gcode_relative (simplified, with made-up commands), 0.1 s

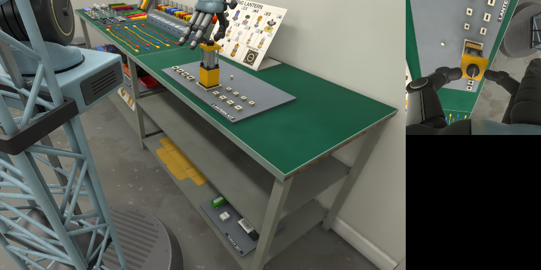R 598 -204 999, -3 1 -100, -91 41 3, 44, tips 0 -35 158, 30 121 160, 0 32 160, -30 121 161. Camera -335 -523 1288, 75 27 -60, 36 -93 2

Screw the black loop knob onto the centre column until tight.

G91 G1 X-0.6 Y0.3 Z2.5 A0.0 B0.0 C0.0 S43.9
